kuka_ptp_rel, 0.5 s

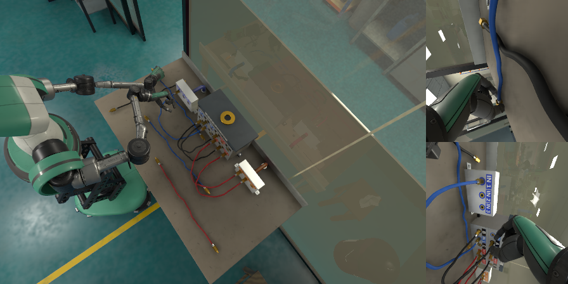R joints 80 13 -92 84 17 -97 35, 578 -67 172, 24 -77 -59, 96 29 0, 7, tips 15 31 124, 15 62 126, 6 44 74, -10 40 66, -22 39 59. L joints 53 13 -56 44 -18 -65 26, 664 295 12, 4 81 -58, -100 6 0, 7, tips 15 -31 125, 16 -62 125, 6 -44 74, -10 -40 66, -21 -39 59. Torso joints 335. Base. Camera 299 -665 1354, 28 24 -93, 81 -58 9

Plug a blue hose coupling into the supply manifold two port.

R: PTP_REL {A1 0.00, A2 -0.04, A3 0.00, A4 -0.05, A5 0.00, A6 0.01, A7 -0.01}
R: GRIP(6.7)
L: PTP_REL {A1 -0.03, A2 -0.05, A3 -0.02, A4 -0.12, A5 -0.05, A6 0.08, A7 0.09}
L: GRIP(0.0)
L: SET_thumb({thumb_x 0.0, thumb_y -6.6, thumb_z 0.6})
L: SET_index({index_x 0.1, index_y 3.4, index_z 0.3})
